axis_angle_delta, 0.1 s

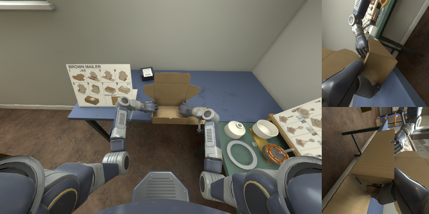R 559 -165 805, 70 -9 -71, 17 99 4, 0, tips 7 36 124, 22 48 125, 5 49 123, -12 49 122, -28 50 109. L 551 52 803, 45 -26 -86, 14 97 -22, 4, tips 15 -37 123, 21 -56 124, 4 -56 125, -12 -57 122, -28 -59 110. Base. Head 0 53. Camera 107 -3 1433, 61 0 -80, 0 -100 0

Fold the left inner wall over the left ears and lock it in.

right position: -0.2 2.8 -0.4; rotation: 0.12 0.99 0.00 0.6; gripper: 0.0; thumb: 1.1 3.6 -1.8; index: -0.3 -1.8 -0.9; middle: 0.0 -0.4 -0.3; ring: 0.1 -0.5 -0.2; little: -0.1 -0.1 0.0
left position: -0.1 2.9 -0.3; rotation: -0.71 -0.71 0.00 1.3; gripper: 0.0; thumb: 0.3 -3.1 -1.5; index: -0.1 1.1 -0.5; middle: 0.0 1.1 -0.5; ring: 0.1 0.4 -0.1; little: 0.1 0.4 -0.1
